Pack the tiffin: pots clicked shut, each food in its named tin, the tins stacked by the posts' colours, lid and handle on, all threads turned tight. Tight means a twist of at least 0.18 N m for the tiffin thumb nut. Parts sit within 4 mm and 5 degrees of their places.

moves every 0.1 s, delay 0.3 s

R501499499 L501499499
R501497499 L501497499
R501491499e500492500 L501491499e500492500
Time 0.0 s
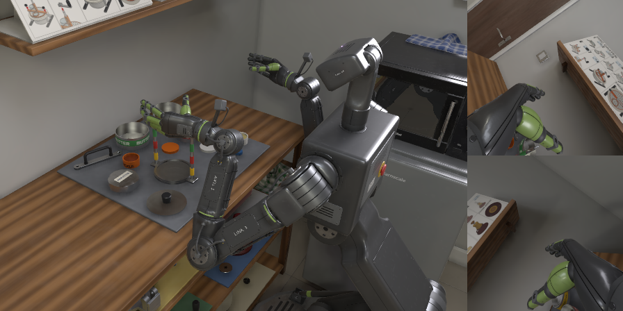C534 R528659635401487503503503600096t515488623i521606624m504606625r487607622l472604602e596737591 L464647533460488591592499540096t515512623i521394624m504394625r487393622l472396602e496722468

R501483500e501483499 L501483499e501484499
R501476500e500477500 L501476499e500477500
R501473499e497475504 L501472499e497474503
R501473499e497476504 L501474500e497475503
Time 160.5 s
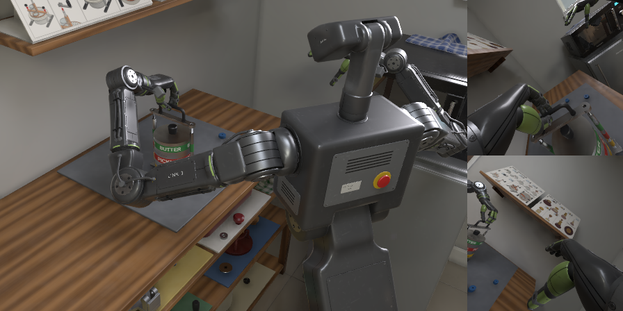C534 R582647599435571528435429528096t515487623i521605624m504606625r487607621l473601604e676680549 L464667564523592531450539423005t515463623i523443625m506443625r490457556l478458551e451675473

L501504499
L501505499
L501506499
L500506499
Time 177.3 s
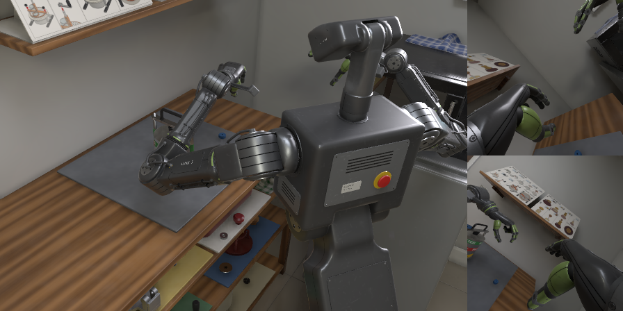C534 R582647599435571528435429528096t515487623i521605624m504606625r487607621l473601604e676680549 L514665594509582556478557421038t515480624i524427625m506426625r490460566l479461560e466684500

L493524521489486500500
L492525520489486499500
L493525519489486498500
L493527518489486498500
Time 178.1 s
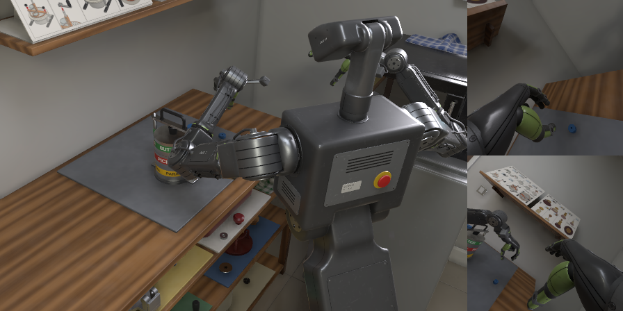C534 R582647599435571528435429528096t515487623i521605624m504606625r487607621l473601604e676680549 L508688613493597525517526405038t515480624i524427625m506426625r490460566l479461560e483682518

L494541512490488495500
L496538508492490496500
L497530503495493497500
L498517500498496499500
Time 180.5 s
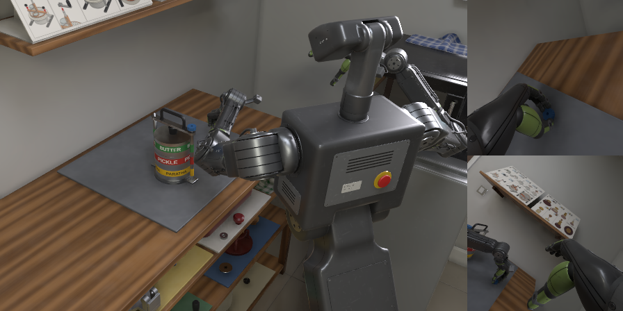C534 R582647599435571528435429528096t515487623i521605624m504606625r487607621l473601604e676680549 L505725621500600500545500411019t515470624i524436625m506436625r490460561l479460555e497686524

L500482499
L500479499e496490504
L500480499r499499499l500499498
L499487499
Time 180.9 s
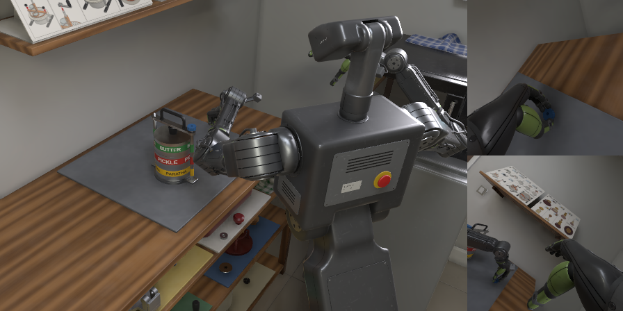C534 R582647599435571528435429528096t515487623i521605624m504606625r487607621l473601604e676680549 L505721621500600500545500411019t515470624i524436625m506436625r491460558l479459553e496684524

hold
Lr500499499
hold
hold
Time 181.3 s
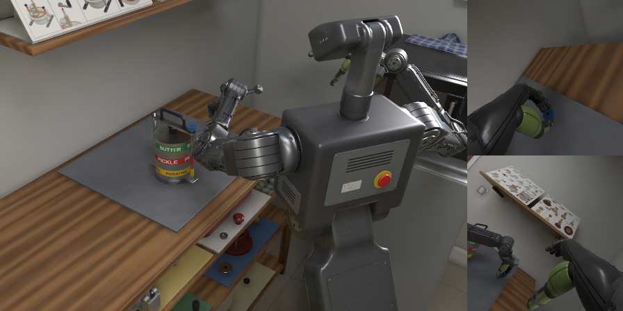C534 R582647599435571528435429528096t515487623i521605624m504606625r487607621l473601604e676680549 L505715621500600500545500411019t515470624i524436625m506436625r490459557l478458551e495682525

Ri501500500r500498501
Rm501500500r500480501l500497502
Ri502500500r501448487l503465504
Ri502500500m502500500r502437457l506441485
Rr503456448l506446460
Rr501485460l502473456
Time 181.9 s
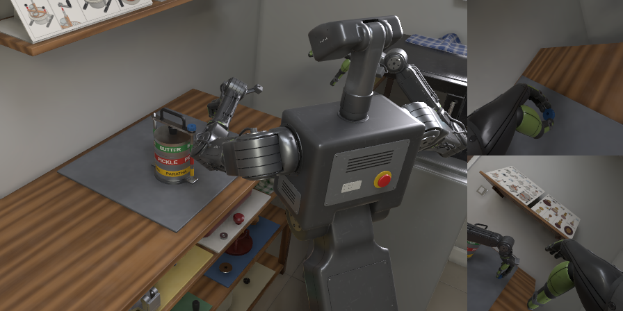C534 R582647599435571528435429528096t515487623i522605624m505606625r487583622l473592608e676680549 L505715621500600500545500411019t515470624i524436625m506436625r490458556l478458551e495682525

Rl501495471
Rr500500495
R498498497t500505501i500493501m500495500r500500498l501501495 L499496498
R490492491496502499500i500492501 L499485498
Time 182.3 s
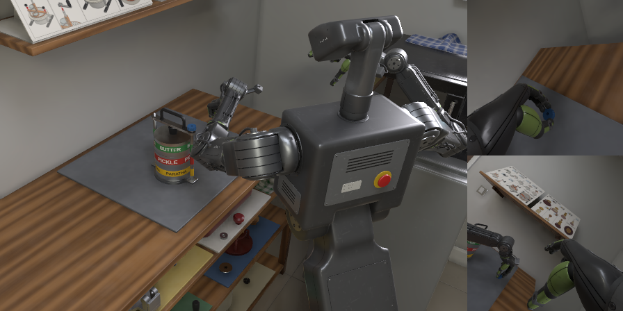C534 R582647599435571528435429528096t515487623i523605624m506606625r490540569l478538565e676680549 L505715621500600500545500411019t515470624i524436625m506436625r490458556l478458551e495682525

R481486483491504498500t500506501m500495500 L499472499
R471485475487506497500t500506501i500495500m500495500 L496461498500501500500
R463488470484507497500i500495500m500495500e468485536 L492454497
R457491469483508498500i500495500m500495500e454488540 L482454494
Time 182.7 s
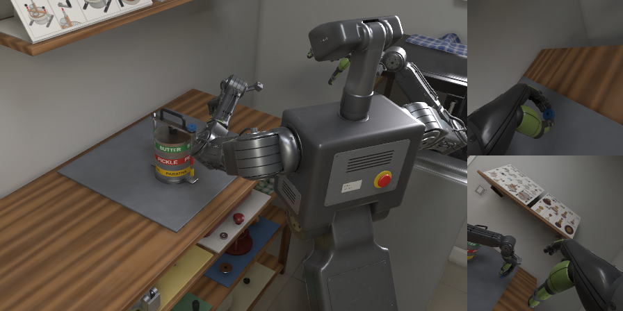C534 R578644595437574525435432535093t515492624i523598625m506602625r490540567l479539560e675676553 L505709621500600500545500411019t515470624i524436625m506436625r490458556l478458551e494680526

R454493469483508498500i500495500m500495500e446487539 L472458492500501500500
R454496469484507499500i500495500m500495500e442487533 L463466487500502500500
R454499470484507500500t500500499i500495500m500495500 L459473484500503500500
R453502472484507500500t500503499i500495500m500495500 L456480479
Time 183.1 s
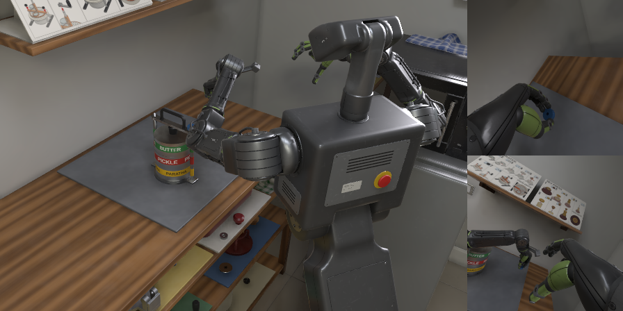C534 R561641583443581513438447557081t515497625i523592625m506595625r490540567l479539560e657669569 L498691619499600500544500410019t515470624i524436625m506436625r490458556l478458551e489672528

R452503474485507500500t500504500i501495500m500495500 L456482477501502500500
R452506475486506501500t500504500i501495500m500495500 L457487474500502500500
R452509477486506502500t500505500i500495500m500495500 L458488471500502500500e472497477
R452511479486506502500t500505500i500495500m500495500 L461488468500502500500
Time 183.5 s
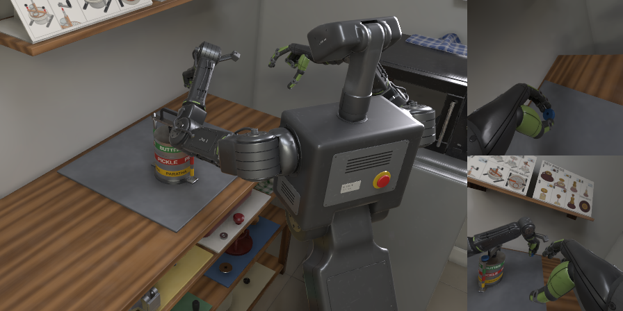C534 R538643569444583498445464576071t515500624i524584625m506588625r490540567l479539560e631664578 L476681610499600501541501409019t515470624i524436625m506436625r490458556l478458551e477670522

R452512480487505502500t500505500i500495500m500495500e461493496 L463488465500502500500
R453514481488505502500t500505500i500495500m500495500e471484498 L467489462500502500500
R454516484489506502500t500505500i500495500m500495500e469493494 L472487460500502500500
R454519487489505503500t500505500i500495500m500495500e466506488 L478487459500502500500
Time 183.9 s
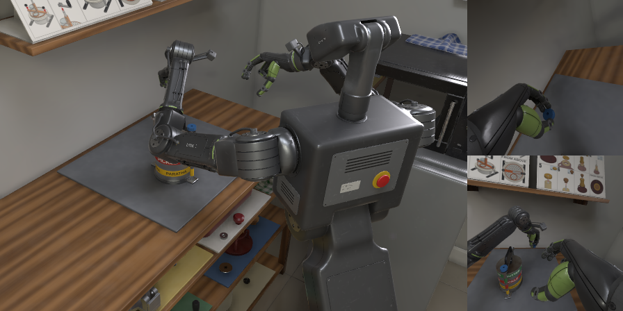C534 R519647561442580488452478585061t515505624i524579625m506583625r490540567l479539560e609663577 L461677598500600501538501408019t515470624i524436625m506436625r490458556l478458551e465670511

R454521489489504503500t500505500i500495500m500495500e468513485 L483489460499502500500
R456523491490504503500t500505500i500495500m500495500e472507486 L490494467
R458524492492504503500t500505500i500495500m500495500e478495491 L497498476499501501500
R466522496493504503500t500505500i500495500m500495500e487488497 L500500488
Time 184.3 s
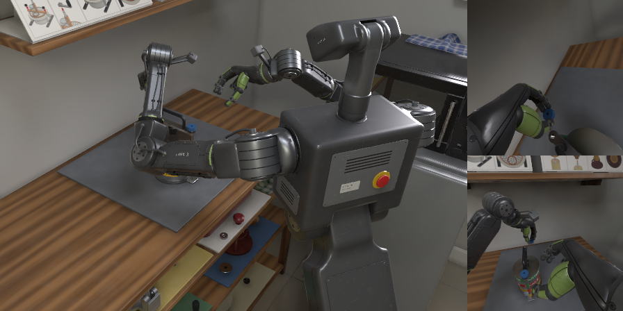C534 R497656555438576479459491591049t515511624i524573625m506577625r490540567l479539560e595663573 L450672581500600501535501406019t515470624i524436625m506436625r490458556l478458551e457670497

R476519499495503502500t500505500i500495500m500495500e491486499 L502499496
R488511501t500505500i500495500m500495500e496492500
R498502500499500501500t500505500i500495500m500495500e499498500
R502498499t500505500i500495500m501495500 Lt500489497m499504499r500499500
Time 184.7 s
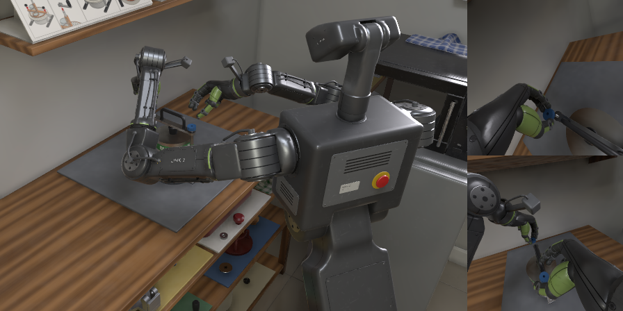C534 R481666552435572475464499593037t515517624i524567625m506571625r490540567l479539560e588659571 L448672574499600500534501406019t515470624i524436625m506436625r490458556l478458551e454671492

Rt500505500i500494500m501495500
Rt500505500i500494500m500495500
Rt500505500i500494500m500495500
R502499501t500506500i500494500m500495500 L501499500
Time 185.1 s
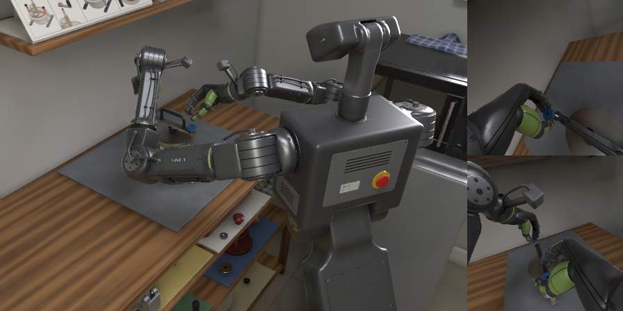C534 R480667552434571475464500593025t515522624i524560626m507564625r490540567l479539560e587659571 L449672574499600500534500406019t514470624i524436625m506435625r490457556l478458551e454671492

R503499501t500506500i500494500m500495500
R503498500t500506500m500495500 L502498500
Rt500506500m500495500
Rt500506500m500495500
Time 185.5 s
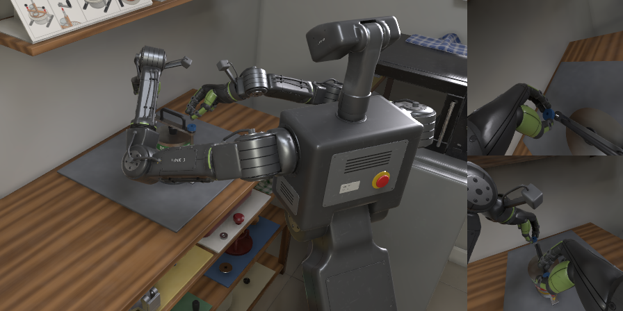C534 R481667553434571475464500593010t515530625i524552626m506557625r490540567l479539560e588659571 L448672574499600500534500406019t514470624i524436625m506435625r490457556l478458551e454671492

Rt500506500m500495500
R502504499t500506500e502500501
R502512498500501500500t499506500e503498502
R502515497e503494503
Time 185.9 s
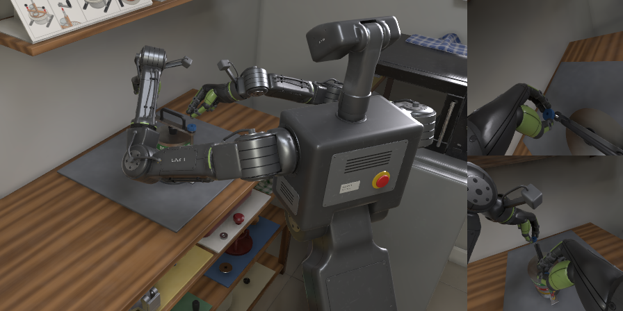C534 R481667553434571475464500593000t516536625i524551626m506552625r490540567l479539560e588659571 L448672574499600500534500406019t514470624i524436625m506435625r490457556l478458551e454671492

R502512497500501500500t500508497i499496498m499496498r500500499l500500499e502495502
R502509498t501513494i498493497m499494496r500500497l500500497e503498502
R502508499t502515494i498492497m499492496l501500497e502496502 L502499499501500500500
R502507499t501509497i499496499m500496498r500500497e501498501
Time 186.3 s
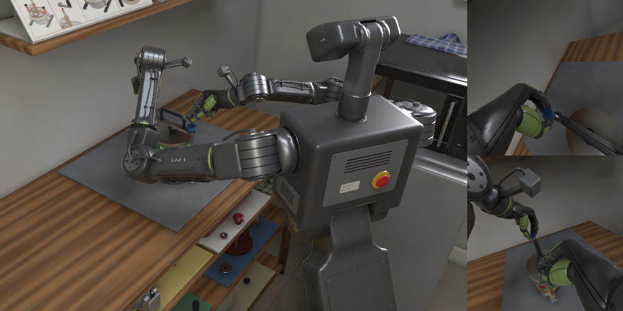C534 R481672552434571476466500594000t515541625i524550626m506550625r490540566l479539560e589657572 L448672574499600500534500406019t514470624i524436625m506435625r490457556l478458551e455671492

R502507499t500502499i499499499m500499500r500500497l501501498e500500500
R501508499t500502499i499499499r500500497l500500498 L501498500
Rm500500501l500500498
Rt501503499r500501498l500500498
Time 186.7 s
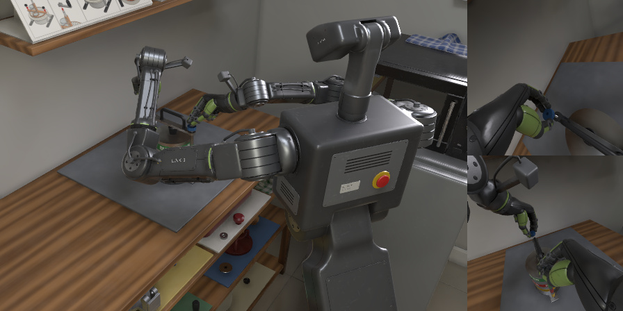C534 R481674552433570476466499594000t515542624i524549625m506549624r490540563l479540556e590656573 L449672574499600501534501406019t514470624i524436625m506435625r490457556l478458551e454671492

Rl500501499
Rr500502500 Lt502490497i499507498
L502501500
Rl501500501 L504504500500500501500
L505506500
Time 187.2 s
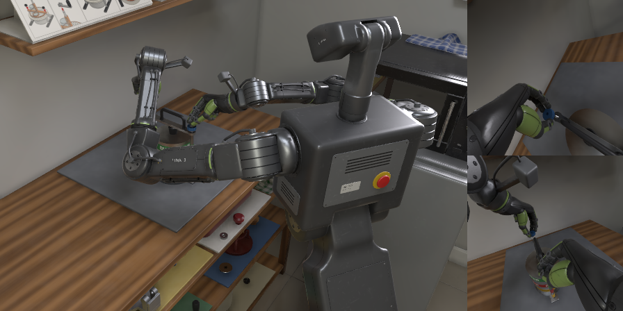C534 R481674552433570476466499594000t515541624i524550625m506548624r490541560l478541554e590656573 L449672574499600501534501406019t514470624i524436625m506435625r490457556l478458551e455671492

L503505500
L502503500
Rm499501501 L501503499
L501504499
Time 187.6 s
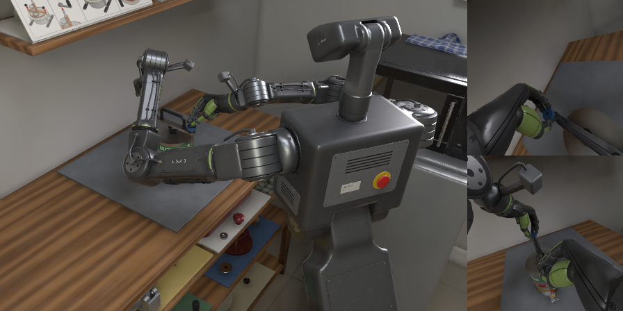C534 R481674552433570476466499594000t515541624i524550625m506548624r490542561l479541555e590656573 L450674575498600501534501406019t514470624i524436625m506436625r490457556l478458551e455673492

L501504499
L501503500
L501501500
hold
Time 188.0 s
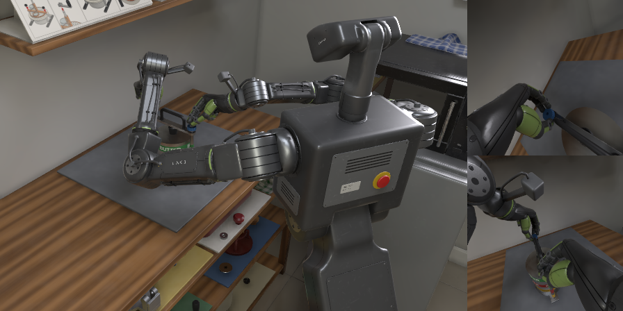C534 R481674552433570476466499594000t515541624i524550625m506549623r490542561l479541555e590656573 L450677575498600501534501406019t515470624i524436625m506436625r490457556l478458551e455674491

Rm500500501
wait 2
Rt500504499 L501501500499518501500t502484495i499509497m500507497
L501501500499537501500t502482495i498510497m500508497
L501500499499544500500t502481494i498511497m500509497
L501500499499545500500
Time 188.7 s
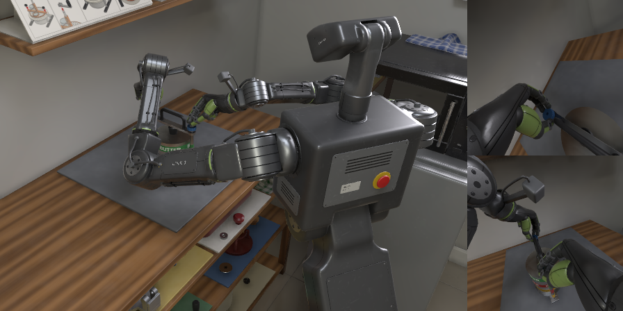C534 R481674552433570476466499594000t515541624i524550625m506549623r490542561l479541555e590656573 L450677575498600501531501405019t515470624i524436625m505436625r490457556l478458551e455674490

L501501500499545500500i499511496
Rm500500501 L502501500499545500500
L502501500499545501500
L502501499499542500500t501486496i498508498m500506498
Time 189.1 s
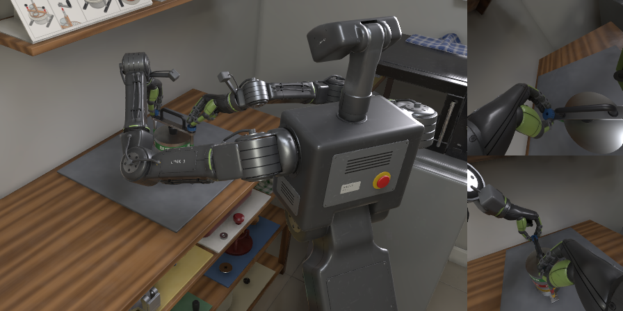C534 R481674552433570476466499594000t515541624i524550625m506549623r490542561l479541555e590656573 L450677575498600501468500405018t515469624i523436625m505437625r490457556l478458551e454669493

L500501499499527499500t500495499i499502500m500502500
L499501498499508498500t500501500i500499500m500499500
Rt501503499 L499501498499484499500t500503500i500497500m500497500
L499502498500465500500t500504500i500496500m500496500
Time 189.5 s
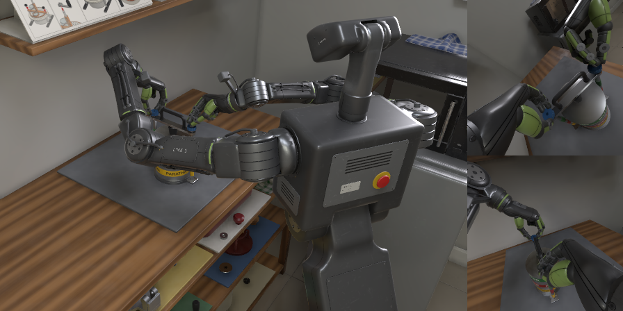C534 R481674552433570476466499594000t515541624i524550625m506549623r490542561l479541555e590656573 L449677575499600501420500441018t515470624i524437625m505437625r490457556l478458551e456660503

L500500499500457500500m500497500
L501498499500456500500
L502498500501457500500
L501499500501457500500t500495500m501504500r500503510l501503509
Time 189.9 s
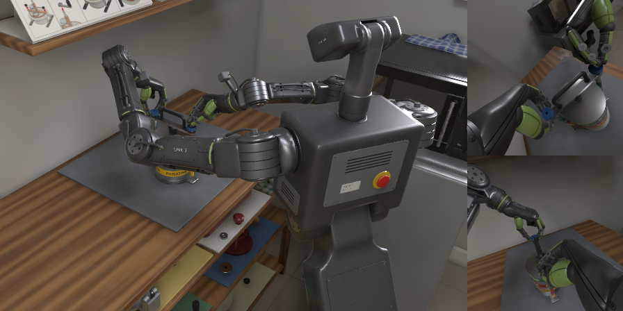C534 R481674552433570476466499594000t515541624i524550625m506549623r490542561l479541555e590656573 L449678574500600500441500419026t515473624i524432625m505433625r490457556l478458551e454667495

L501499500500456500500
L502498500500459499500m501505500
L502498500501475499500t500501500m501500500
Rt500504499 L502500500500494500500t501492498i499504499m500503499r500500499l500499499
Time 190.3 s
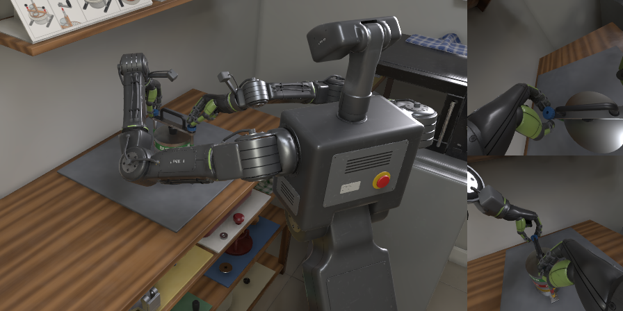C534 R481674552433570476466499594000t515541624i524550625m506549623r490542561l479541555e590656573 L449678574500600500502500400025t515472624i524431625m506434625r490459561l479460555e453672488

L502500500499517500500t502485495i499508498m499506497r500500497l500500497
L501499500499535500500t502489497i499505499m499504498
L501499500500542500500t502488497i500506499m500504498r500500497l501500497
Rm500500501 L502499500501544500500t501487496i499507498m500504498r500500497
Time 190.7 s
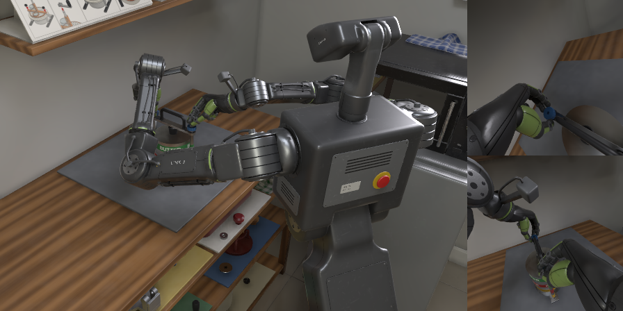C534 R481674552433570476466499594000t515541624i524550625m506549623r490542561l479541555e590656573 L449678574500600500528500404020t514470624i523433625m507437625r490460565l479461559e453672489

Rt501503499 L502499500500544500500t500485496i499509498m500505498l501499498
L502499499500544500500t501484495i499510498m500507498r500500497l500500498
L502499499500544500500t501483494i499510497m500507497l500500498
L503499498500541500500t501487496i499508498m500506498
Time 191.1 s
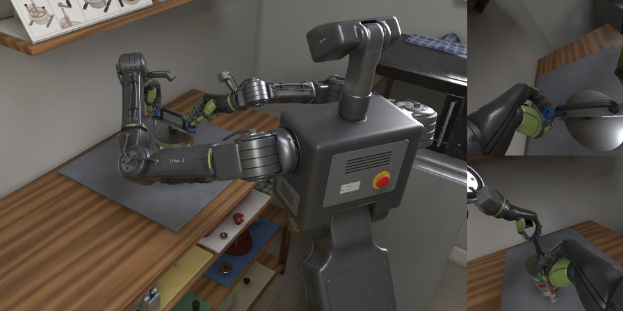C534 R481674552433570476466499594000t515541624i524550625m506548623r490542561l479541555e590656573 L448678575500600500459500409018t515468623i523433625m506437624r490460561l479461555e453668493

L503499498500525501500t501496499i499502499m500502499r500500501l500500501
L502499498499509501500t501501500i500498500m500499500
Lt501503500i500496500m500496500
Lt501503500i500496500
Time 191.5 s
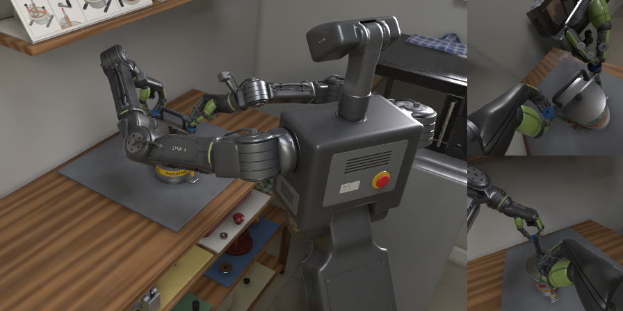C534 R481674552433570476466500594000t516541624i524550625m506548623r490542561l479541555e590656573 L449678575501600501419501441018t514468623i524433625m506437624r490460559l479461553e456660503

Li500498500
R502507499 L501500498500500500500i500502500
hold
L501499499500497500500i500502500
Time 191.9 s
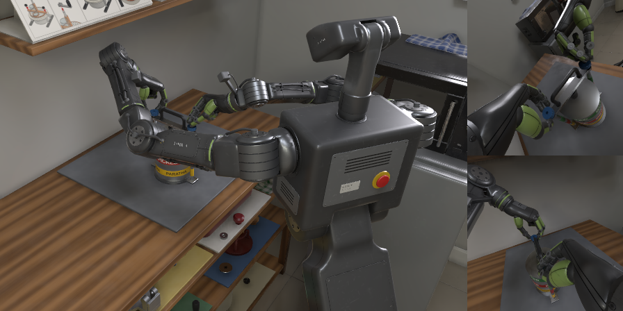C534 R481674552433570476466499594000t516541624i524550625m506549623r490542561l479541555e590656573 L449677575500600500417500444025t515472624i523429625m505433624r490460561l479461555e456659503

L501499500500481500500
Rt500504499 L501499500500465501500
L501499498500458500500t500502500m500499500r500500501l501500501
L501498499500457500500r500500502
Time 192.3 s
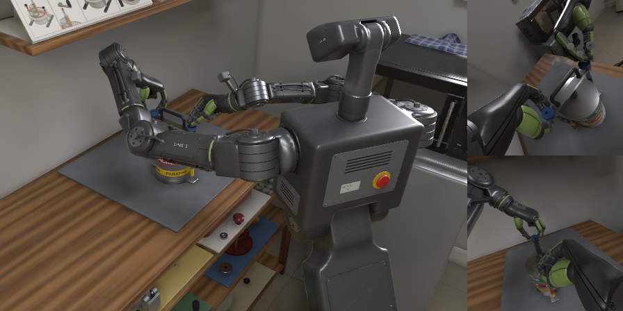C534 R481674552433570476466499594000t516541624i524550625m506549623r490542561l479541555e590656573 L449678575501600500420501440025t515472624i523431625m505433624r490460561l479461555e455662501

L501498500500456500500l500500501
L502499500501456500500t500497501i500499501m501503501r500499504l500500504e500512488
L502499500501457500500i500499500
L502499500500460499500m501504500
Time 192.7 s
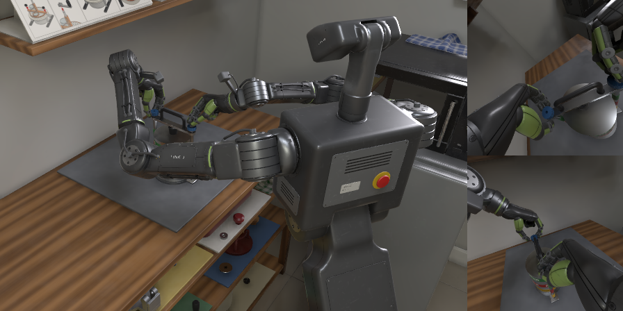C534 R481674552433570476466499594000t515541624i524550625m506549624r490542561l479541555e590656573 L449678574500600500470500405027t515474624i523431625m506432624r491460562l479461555e453669490

L501499500500475499500t500499500i500502500m500501500
L501499500500494500500t501493498i500505499m500503499
Rt500503499 L501499500500517500500t502486496i499509499m499506498r499500497l500500498
L501499500500534500500t502480493i499510497m499509496
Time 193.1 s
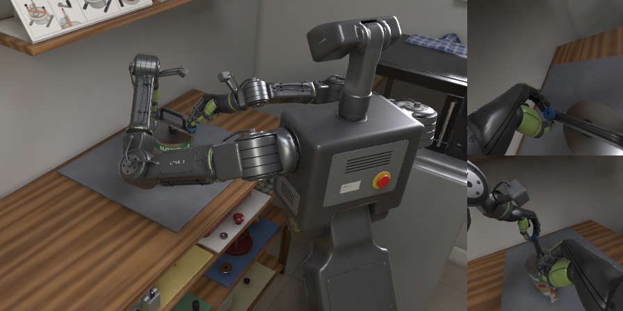C534 R481674552433570476466499594000t515541624i524550625m506549624r490542561l479541555e590656573 L449678574500600500529500404024t514471625i523430625m507435625r491459565l479461559e454672489

L501499500500542500500t501486496i499506499m500505498l501500497
L502499500500544500500t501485495i499508498m500505498r500500497
L502499500500544500500t501484495i499509498l501499498
L502499499500544500500t501482494i499510497m500507497r500500497l500500498
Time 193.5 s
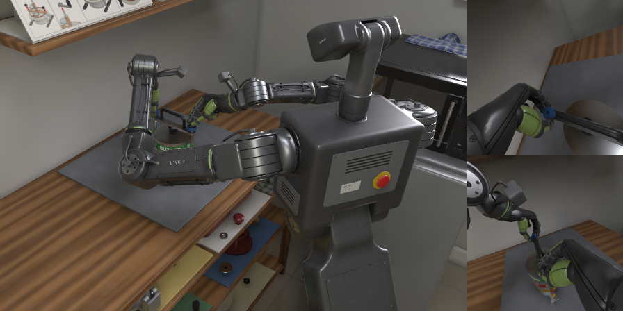C534 R481674552433570476466499594000t515541624i524550625m506549623r490542561l479541555e590656573 L449678574500600500499500400018t515468624i523433625m506438624r490459563l479461557e453670489

L502499499500544501500r500500497l500500498
L502499498500541501500t502481494i499511497m500508497l500500498
L503499498500525500500r500499497l500499498
L502499498499509500500
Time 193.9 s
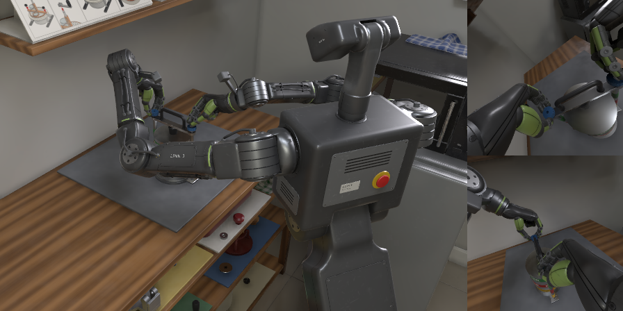C534 R481674552433570476466499594000t515541624i524550625m506548623r490542561l479541555e590656573 L449678575501600500438501422017t514468624i524433625m506437624r490460560l479460555e455663498

L502499497
Lr500499499l500499499
Rt501503499
Rm500502502 Lt503488496i499506498m500505498
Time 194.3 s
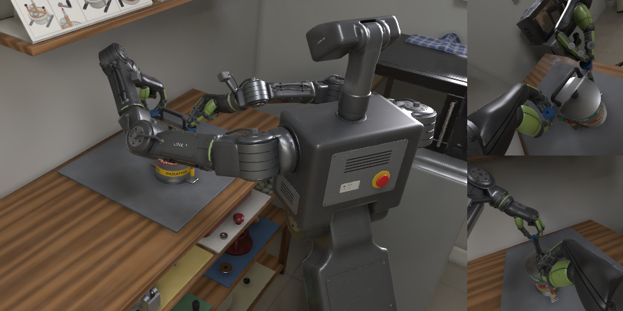C534 R481674552433570476466500594000t515541624i524550625m506548623r490542561l479541555e590656573 L449678575501600500417501444017t513468624i524434625m506438625r490459557l478459552e456659503

L502499499t500498500i500501500m500501500l500501501
L502499500500493501500t500502500i500498500m500498500r500501500
L502499499500476501500t500503500i500496500m500496500
Rm500501501 L502499499500462500500t500503500i500495500m500495500
L501499499500457500500i500498500
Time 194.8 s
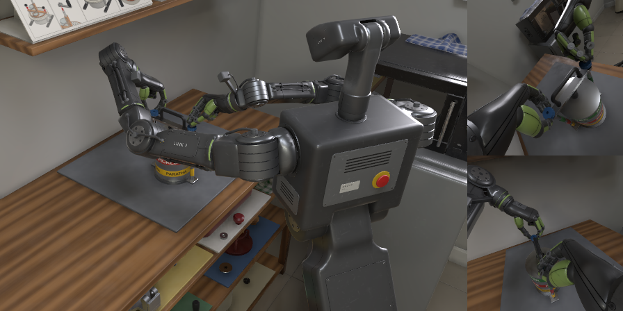C534 R481674552433570476466500594000t516541624i524550625m506548623r490542561l479541555e590656573 L449677575501600500417501444019t513470624i524434625m506437625r490458557l478459552e456660503

L501499500500456500500i500501500
L501499500500456500500t501503500i500501500m500499500r500500502l501500502
L501499500500456500500t503494500i500504500m501504500r500501509l501501507
Rm500500501 L501499500500456500500t502494500i500504500
